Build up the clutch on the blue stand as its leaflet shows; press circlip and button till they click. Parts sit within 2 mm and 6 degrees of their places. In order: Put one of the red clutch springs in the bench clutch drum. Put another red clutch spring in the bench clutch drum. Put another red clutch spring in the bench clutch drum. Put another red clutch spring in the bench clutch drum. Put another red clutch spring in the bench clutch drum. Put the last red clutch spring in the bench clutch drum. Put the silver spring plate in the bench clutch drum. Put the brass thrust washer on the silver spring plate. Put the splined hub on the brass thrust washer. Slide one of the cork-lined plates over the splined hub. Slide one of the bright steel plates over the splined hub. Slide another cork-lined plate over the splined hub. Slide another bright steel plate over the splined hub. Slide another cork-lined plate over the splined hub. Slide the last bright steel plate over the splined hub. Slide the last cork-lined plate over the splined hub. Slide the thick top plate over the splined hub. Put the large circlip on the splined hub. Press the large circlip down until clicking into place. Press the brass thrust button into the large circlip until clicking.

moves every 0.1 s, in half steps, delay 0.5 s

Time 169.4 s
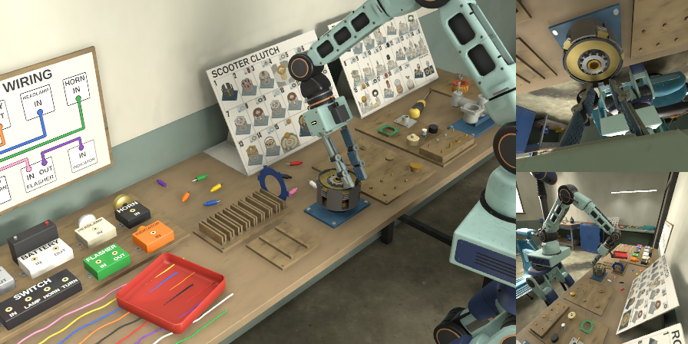C532 R545713583538583459573501569035e582602584

R500498500500500500540
R500500500500500500537
R500500500
hold
hold
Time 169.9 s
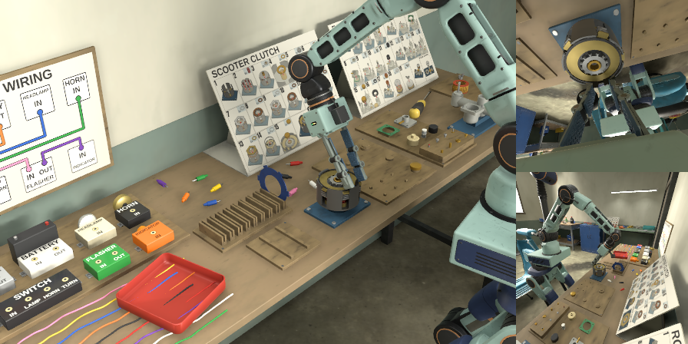C532 R545713583538583459573501569036e582602584

R490496511
R478494525499500498500
R468500536
R462508538499500498500
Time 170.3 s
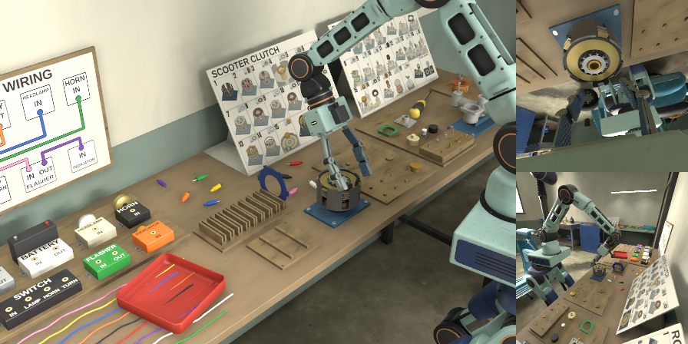C532 R545712583538583459573501569083e582601584

R476516526
R493524509
R502524499
R503520497
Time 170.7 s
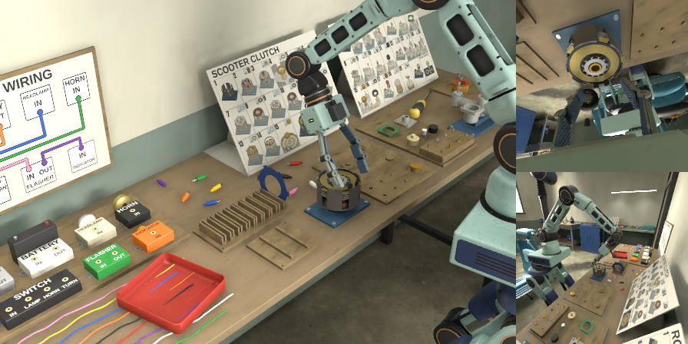C532 R543712586539583459573500569082e581603585

R503524497
R505526496
R504526494
R502524495
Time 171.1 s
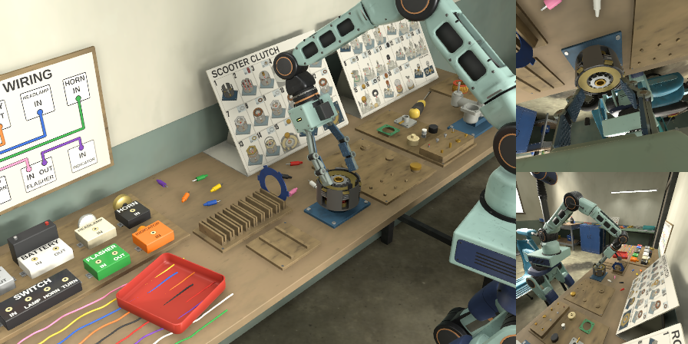C532 R538715591539582458573500569082e576610589

R501516497
R501506497
R500496500
R498486501
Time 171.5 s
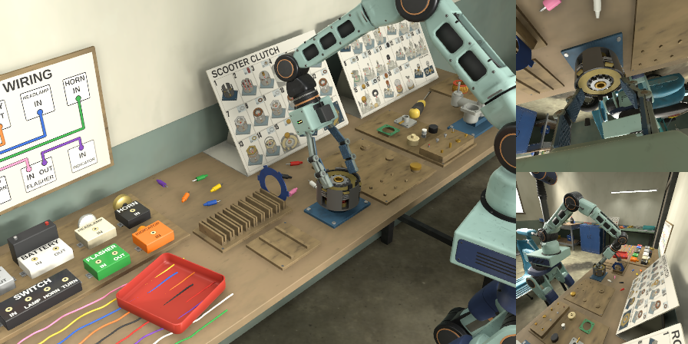C532 R538716591539582458573501569084e576610589

R497482499
R497482499
R500490500
hold
